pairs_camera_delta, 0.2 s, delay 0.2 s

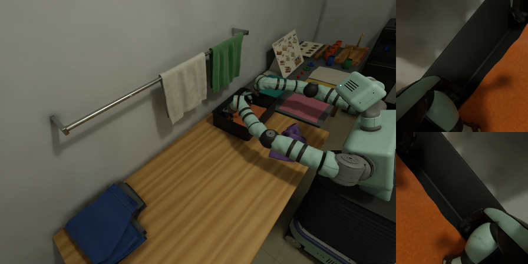R 339 -204 1393, 12 74 66, -81 -31 50, 55, tips 13 6 104, 18 73 105, 3 73 105. L 190 -81 1276, 11 75 66, 67 43 -60, 55, tips 12 -6 104, 18 -73 105, 3 -73 105. Base. Camera 1644, -9 -73 -68

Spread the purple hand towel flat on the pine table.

R: position x=-2 y=-14 z=-12 rotation rx=+0.1 ry=+0.0 rz=+0.0 thumb thumb_x=+0 thumb_y=+0 thumb_z=+0 index index_x=+0 index_y=+0 index_z=+0 middle middle_x=+0 middle_y=+0 middle_z=+0 | L: position x=-2 y=-13 z=-12 rotation rx=-0.1 ry=-0.1 rz=-0.1 grip=-1 thumb thumb_x=+0 thumb_y=+0 thumb_z=+0 index index_x=+0 index_y=+0 index_z=+0 middle middle_x=+0 middle_y=-1 middle_z=+0
